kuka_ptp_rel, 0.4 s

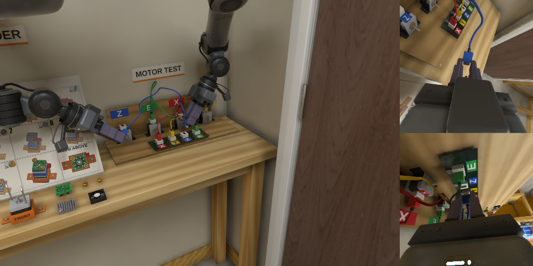R joints 69 30 -110 50 -63 37 -17, 479 -258 79, -32 44 -84, -79 -61 -1, 19. L joints -23 14 -45 113 -3 -38 18, 261 -93 112, 44 -63 -64, -56 -75 35, 19. Torso joints 746. Base. Camera -428 -457 479, 88 16 -44, 17 -99 -2

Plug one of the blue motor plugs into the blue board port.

R: PTP_REL {A1 -1.08, A2 -4.13, A3 -2.91, A4 -6.74, A5 -0.06, A6 4.98, A7 -1.43}
R: GRIP(0.0)
L: PTP_REL {A1 0.05, A2 -0.09, A3 -0.05, A4 -0.08, A5 0.03, A6 0.01, A7 -0.03}
L: GRIP(0.0)
SET_base({forward 0.0, left 0.1, turn_left 0.05})
